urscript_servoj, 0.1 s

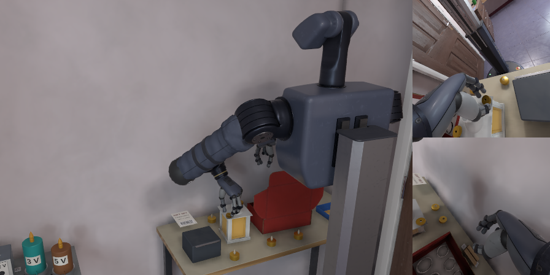R joints 72 38 -96 101 41 -52 56, 555 -84 1040, 0 0 -100, 91 42 0, 29, tips 15 25 125, 24 69 126, 6 69 125, -10 40 66, -21 39 60. L joints 42 31 -66 79 86 -93 -111, 406 147 926, 0 0 -100, 88 47 0, 24, tips 19 -27 124, 24 -69 125, 5 -65 125, -10 -43 56, -22 -42 51. Torso joints 900. Camera -878 738 1721, 88 -34 -33, -36 -93 0
servoj([1.2524, 0.6548, -1.6704, 1.7671, 0.7236, -0.8992, 0.9724]) # right
rq_move(177) # right
set_thumb([0.015, 0.025, 0.125]) # right
set_index([0.024, 0.069, 0.126]) # right
set_middle([0.006, 0.069, 0.125]) # right
set_ring([-0.010, 0.040, 0.066]) # right
set_little([-0.021, 0.039, 0.060]) # right
servoj([0.7417, 0.5378, -1.1454, 1.3850, 1.5051, -1.6178, -1.9399]) # left
rq_move(190) # left
set_thumb([0.019, -0.027, 0.124]) # left
set_index([0.024, -0.069, 0.125]) # left
set_middle([0.005, -0.065, 0.125]) # left
set_ring([-0.010, -0.043, 0.056]) # left
set_little([-0.022, -0.042, 0.051]) # left
set_torso([0.900])

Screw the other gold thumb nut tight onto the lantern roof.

servoj([1.2546, 0.6551, -1.6697, 1.7700, 0.7252, -0.9025, 0.9728]) # right
servoj([0.7628, 0.6051, -1.1331, 1.5140, 1.5586, -1.6251, -1.8308]) # left
rq_move(98) # left
set_thumb([0.016, -0.009, 0.124]) # left
set_index([0.024, -0.085, 0.125]) # left
set_middle([0.006, -0.084, 0.125]) # left
set_ring([-0.010, -0.041, 0.062]) # left
set_little([-0.021, -0.040, 0.056]) # left
set_torso([0.899])
